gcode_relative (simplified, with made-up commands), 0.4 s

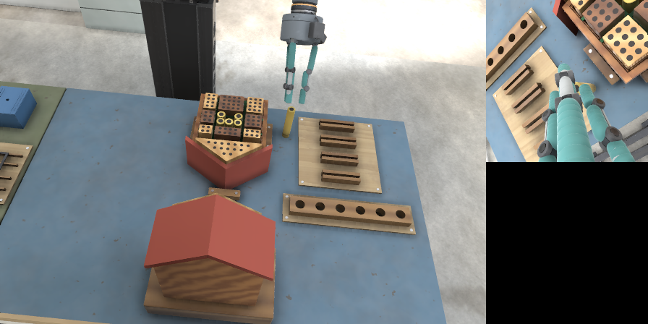R 451 398 950, 66 0 -75, 0 -100 0, 32. Base. Camera 1179 281 1666, -58 0 -81, -8 100 6

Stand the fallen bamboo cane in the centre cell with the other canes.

G91 G1 X0.2 Y2.8 Z-10.0 A0.1 B26.9 C0.0 S31.8
